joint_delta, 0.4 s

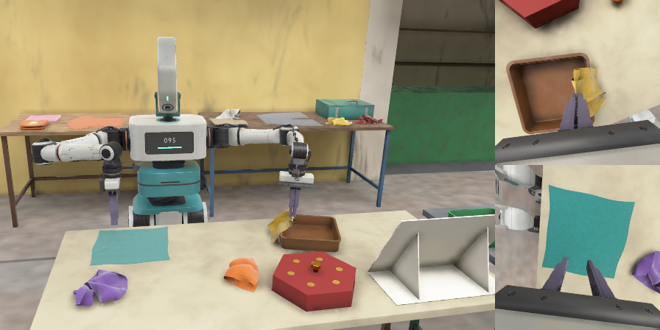R joints 92 51 -82 112 -86 98 -29, 422 -223 903, 0 -1 -100, 100 -1 0, 46. L joints 105 67 -102 83 98 -93 0, 479 450 902, -1 -4 -100, -27 -96 4, 3. Torso joints 286. Base. Camera 2008 -117 1606, -93 23 -30, 23 97 4

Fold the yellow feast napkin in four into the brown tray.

L467493503415513516422503
